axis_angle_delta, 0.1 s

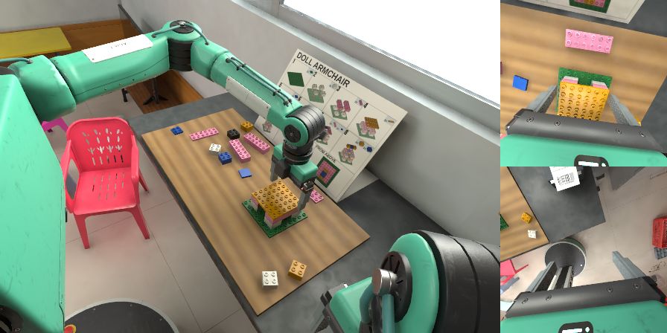R 442 -335 268, 0 0 -100, 0 -100 0, 110. L 621 71 74, 1 1 -100, 18 -98 -1, 103. Base. Camera 288 -346 642, 34 64 -69, 92 -39 8

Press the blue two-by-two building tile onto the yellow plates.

right position: 0.0 0.0 0.0; rotation: -0.92 -0.38 -0.11 0.1
left position: -0.4 1.3 2.1; rotation: 0.04 0.04 -1.00 1.5; gripper: 6.3
base: 0.0 0.0 0.0
